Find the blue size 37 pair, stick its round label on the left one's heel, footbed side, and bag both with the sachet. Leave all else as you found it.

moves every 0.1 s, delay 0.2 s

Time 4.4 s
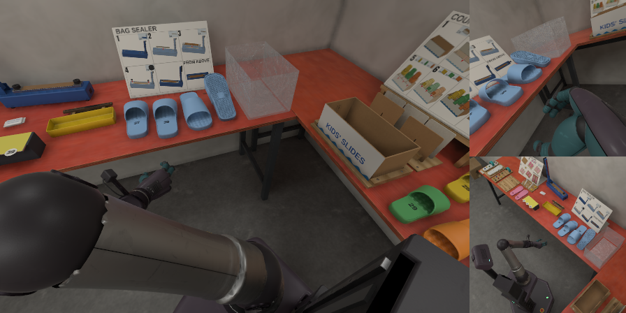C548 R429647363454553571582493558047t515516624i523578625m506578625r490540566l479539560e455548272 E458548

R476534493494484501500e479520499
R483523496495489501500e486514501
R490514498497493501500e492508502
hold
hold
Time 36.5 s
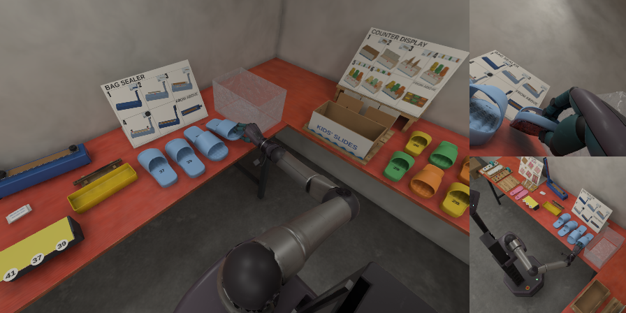C548 R502670443434546559466411531006t513533623i523553623m506555623r490543556l478542551e576639330 E458548

R503508497501500500500t501500500i500499500m502500500
R505513496502500501500t500498500i500502500m502502500
R507515494502500501500t500497499i500504500m501505500
R511515490502501501500t500492499i501512501m501512501r500499502l500499501
R515513486502501502500t501492500i501516502m500512502r500496503l500500503
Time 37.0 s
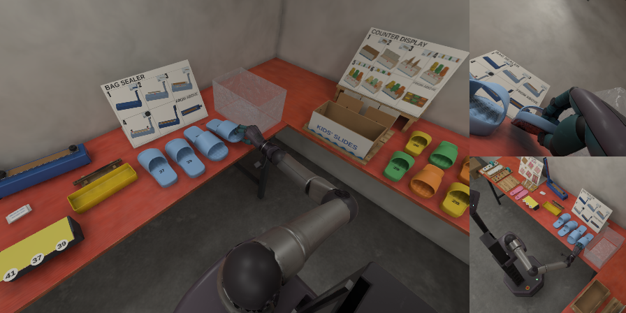C548 R503674442433544560467410529013t513529624i523556623m507557623r490543556l478542551e575642329 E458548

R520509480t502494501i501510502r500499505l500499504
R525504476t502497501i500504501m499504501r500499503l501497504
R530495472499499498500r500500502l501498505
R533485469497499496500t501501500r500501504
R532475470494499493500t500502500r500501504
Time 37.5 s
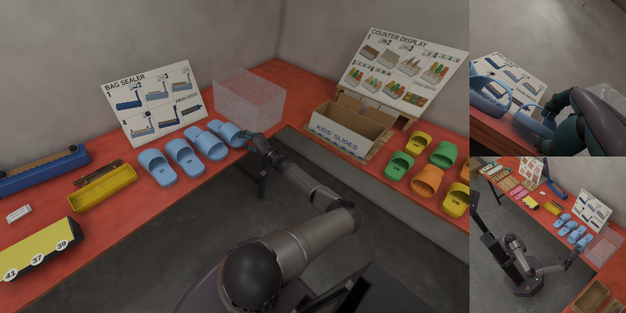C548 R512677435433542561469409528034t515520624i524569625m507570625r490541561l479539556e580644321 E458548

R528470474493500493500t500503500l500500502
R520474481494500493500
R513480487495500495500r500499501
R507489492
Rr500499501
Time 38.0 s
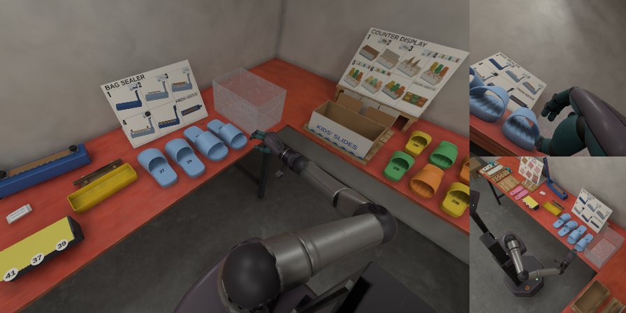C548 R523668425437553557461415535031t516523624i524569625m507570625r490541565l478539560e589628311 E458548

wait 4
R499499500
R499499501
hold
hold
hold
